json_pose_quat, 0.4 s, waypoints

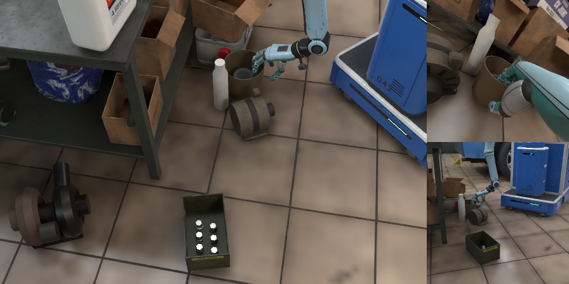R 569 -398 104, 22 -14 -97, 58 -78 24, 52, tips 18 32 148, 25 102 150, 5 102 149, -15 107 145, -25 52 122. Camera 1464 654 1604, -29 -49 -82, -83 56 -4
{"arm": {"position": [0.569, -0.398, 0.104], "rotation": [0.100, 0.939, 0.318, 0.081], "gripper": 0.052, "thumb": [0.018, 0.032, 0.148], "index": [0.025, 0.102, 0.150], "middle": [0.005, 0.102, 0.149], "ring": [-0.015, 0.107, 0.145], "little": [-0.025, 0.052, 0.122]}}

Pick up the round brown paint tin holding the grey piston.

{"arm": {"position": [0.569, -0.398, 0.088], "rotation": [0.100, 0.940, 0.316, 0.081], "gripper": 0.053, "index": [0.025, 0.103, 0.149], "little": [-0.024, 0.049, 0.118]}}
